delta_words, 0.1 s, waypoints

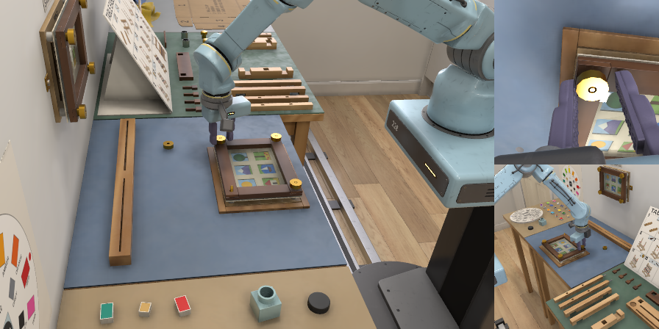R -38 588 964, 0 100 0, 87 0 48, 30. Base. Camera 640, 3 56 83, 100 -6 0

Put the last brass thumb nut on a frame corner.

R up 11 ccw 1 B500499500
